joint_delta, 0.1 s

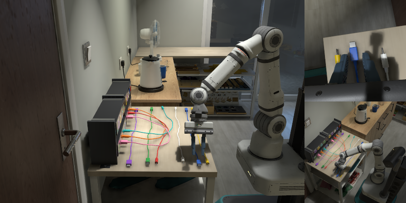R joints -17 6 125 41 43 -96, 439 224 46, 6 49 -87, 99 -11 0, 25. Torso joints 275. Base. Camera 637 1154 624, -2 -93 -36, -100 2 -1

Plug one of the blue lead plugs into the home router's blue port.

R494517494505506466500
